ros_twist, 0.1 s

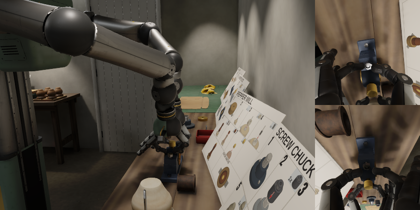R 542 -48 88, 0 29 -96, -100 0 0, 20, tips 0 -20 129, 23 103 129, 0 18 131, -23 103 129. L 542 53 74, -1 0 -100, 97 -24 -1, 14, tips 0 17 127, 23 -79 145, 0 -14 130, -23 -77 145. Base. Camera 676 -868 435, -20 96 -21, 98 19 -4

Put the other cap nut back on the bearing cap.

right_twist: {linear: {x: 0.000, y: 0.000, z: 0.000}, angular: {x: 0.00, y: 0.00, z: 0.00}}
right_gripper: {position: 0.021}
right_thumb: {thumb_x: 0.000, thumb_y: 0.000, thumb_z: 0.000}
right_index: {index_x: 0.000, index_y: 0.000, index_z: 0.000}
right_middle: {middle_x: 0.000, middle_y: 0.000, middle_z: 0.000}
right_ring: {ring_x: 0.000, ring_y: 0.000, ring_z: 0.000}
left_twist: {linear: {x: 0.000, y: 0.000, z: 0.000}, angular: {x: 0.00, y: 0.00, z: 0.00}}
left_gripper: {position: 0.019}
left_thumb: {thumb_x: 0.000, thumb_y: 0.038, thumb_z: 0.005}
left_index: {index_x: 0.000, index_y: 0.000, index_z: 0.000}
left_middle: {middle_x: 0.000, middle_y: -0.029, middle_z: -0.006}
left_ring: {ring_x: 0.000, ring_y: 0.000, ring_z: 0.000}
cmd_vel: {linear: {x: 0.000, y: 0.000}, angular: {z: 0.00}}
